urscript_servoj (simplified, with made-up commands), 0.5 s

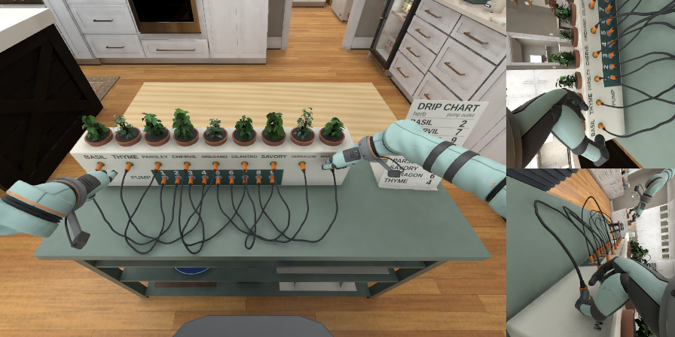R joints 54 59 -56 77 130 -58 -86, 564 -241 902, 46 8 -88, -19 98 0, 6, tips 19 26 90, 15 52 91, 5 38 53. L joints 98 95 -124 139 31 -70 78, 417 372 985, 29 58 -76, -89 45 0, 32, tips 13 -9 92, 13 -70 93, 5 -36 62. Torso joints 289. Base. Head 0 45. Camera 116 0 1415, 65 0 -76, 0 -100 0
right: servoj([0.9339, 1.0267, -0.9792, 1.3495, 2.2610, -1.0101, -1.4930])
right: rq_move(236)
right: set_thumb([0.019, 0.026, 0.090])
right: set_index([0.015, 0.052, 0.091])
right: set_middle([0.005, 0.038, 0.053])
left: servoj([1.7040, 1.6649, -2.1557, 2.4214, 0.5380, -1.2134, 1.3583])
left: rq_move(154)
left: set_thumb([0.013, -0.009, 0.092])
left: set_index([0.013, -0.070, 0.093])
left: set_middle([0.005, -0.036, 0.062])
set_torso([0.289])
set_base([0.000, 0.000, 0.0000])
set_head([-0.0001, 0.7779])

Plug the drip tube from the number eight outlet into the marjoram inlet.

right: servoj([0.8656, 1.3085, -0.9464, 1.8009, 2.1943, -0.8988, -1.2921])
right: rq_move(155)
right: set_thumb([0.014, 0.009, 0.092])
right: set_index([0.013, 0.071, 0.092])
right: set_middle([0.005, 0.036, 0.061])
left: servoj([1.7048, 1.6714, -2.1554, 2.4286, 0.5418, -1.2182, 1.3549])
left: rq_move(152)
left: set_thumb([0.013, -0.008, 0.092])
left: set_index([0.013, -0.070, 0.092])
